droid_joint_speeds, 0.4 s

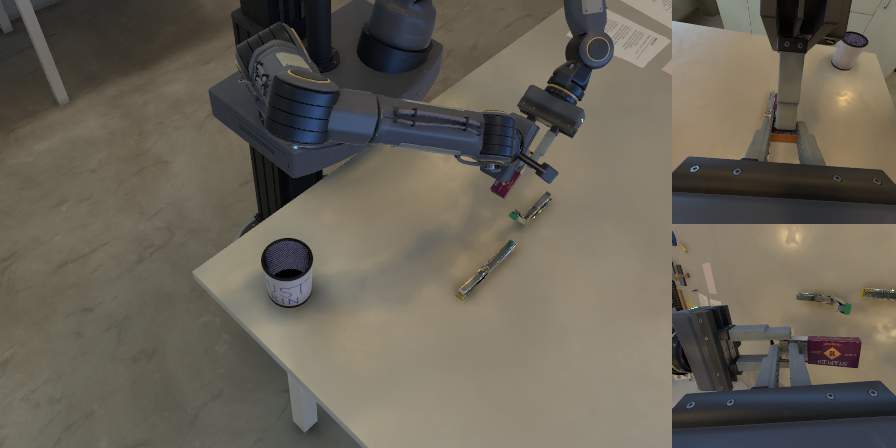R joints 21 53 49 97 -22 43 25, 471 27 959, -6 67 -74, 8 -74 -67, 11. L joints 13 39 14 106 41 40 59, 470 42 946, 7 -81 -59, -100 -9 0, 29. Torso joints 522. Base. Camera 864 -846 1923, -43 43 -79, 71 70 0

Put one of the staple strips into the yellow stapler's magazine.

[-0.27, -0.11, -0.20, -0.06, -0.10, 0.11, 0.21, 0.90, 0.00, 0.00, 0.00, 0.00, 0.00, 0.00, 0.00, 0.80, 0.000, 0.000, 0.000, 0.000]
